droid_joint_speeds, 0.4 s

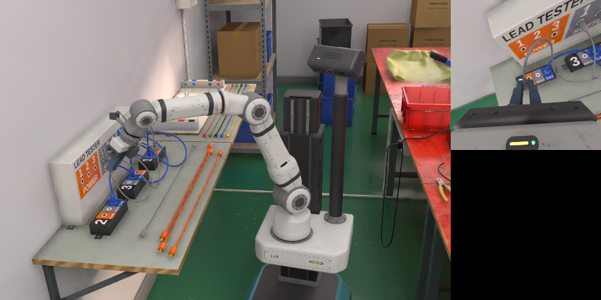R joints 49 17 72 -20 63 57, 422 -516 217, 9 -56 -82, -97 13 -20, 11. Torso joints 228. Base. Camera 1663 315 897, -86 -31 -41, -31 95 -5

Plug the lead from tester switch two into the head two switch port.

[0.08, -0.06, 0.81, -0.87, -1.05, 0.10, 1.00, 0.000, 0.000, 0.000, 0.000]
